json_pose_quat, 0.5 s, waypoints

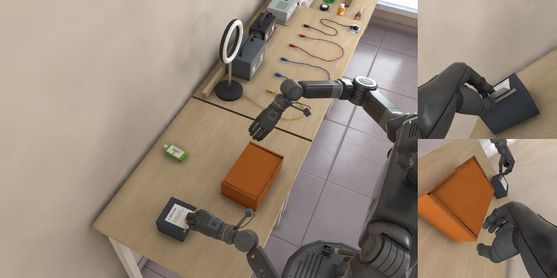R 539 -175 146, 38 5 -93, 4 100 7, 29, tips 15 25 124, 21 69 125, 4 69 125, -13 70 121, -27 72 109. L 611 262 93, 71 2 -71, -71 -2 -71, 0, tips 15 -39 125, 24 -52 126, 6 -53 124, -10 -41 65, -21 -39 59. Base. Camera 252 777 1347, 30 -55 -78, -88 -47 -1
{"right": {"position": [0.539, -0.175, 0.146], "rotation": [0.191, 0.024, 0.981, 0.030], "gripper": 0.029, "thumb": [0.015, 0.025, 0.124], "index": [0.021, 0.069, 0.125], "middle": [0.004, 0.069, 0.125], "ring": [-0.013, 0.070, 0.121], "little": [-0.027, 0.072, 0.109]}, "left": {"position": [0.611, 0.262, 0.093], "rotation": [0.275, -0.662, 0.645, -0.266], "gripper": 0.000, "thumb": [0.015, -0.039, 0.125], "index": [0.024, -0.052, 0.126], "middle": [0.006, -0.053, 0.124], "ring": [-0.010, -0.041, 0.065], "little": [-0.021, -0.039, 0.059]}, "base": [0.000, 0.000, 0.000]}

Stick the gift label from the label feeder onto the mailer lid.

{"right": {"gripper": 0.030, "little": [-0.027, 0.071, 0.109]}, "left": {"position": [0.605, 0.262, 0.114], "rotation": [0.285, -0.658, 0.639, -0.277], "thumb": [0.018, -0.067, 0.111], "index": [0.019, -0.035, 0.119], "middle": [0.005, -0.043, 0.119], "ring": [-0.010, -0.040, 0.060], "little": [-0.020, -0.040, 0.054]}}
